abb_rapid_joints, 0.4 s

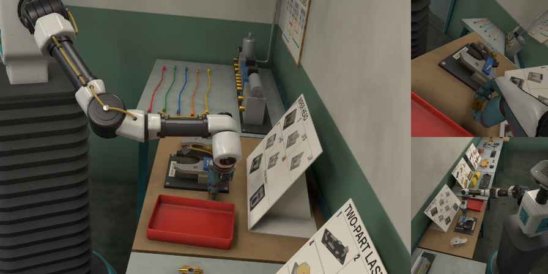R joints 19 49 64 82 -86 -82, 410 -499 32, 0 1 -100, 46 89 1, 20, tips 15 28 124, 25 64 126, 6 63 125, -10 43 56, -22 42 51. Torso joints 435. Base. Camera -193 -1529 764, 43 80 -42, 89 -44 9
MoveAbsJ [19.3,48.6,64.2,82.0,-86.4,-82.4], vmax, fine, tool0;
g_MoveTo 20.4;
Set_thumb [15.0,28.1,124.4];
Set_index [24.6,64.1,125.8];
Set_middle [5.7,63.0,124.8];
Set_ring [-10.5,42.5,55.9];
Set_little [-22.1,41.7,50.6];
Set_torso [434.6];
Set_base [0.0,0.0,0.0];

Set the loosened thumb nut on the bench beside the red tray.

MoveAbsJ [20.7,46.4,60.1,79.7,-85.7,-85.7], vmax, fine, tool0;
g_MoveTo 6.7;
Set_thumb [15.2,30.1,123.9];
Set_index [24.1,63.1,125.3];
Set_middle [5.7,63.2,124.9];
Set_ring [-10.7,42.8,55.8];
Set_little [-21.7,41.7,50.5];
Set_base [-0.1,0.0,0.0];
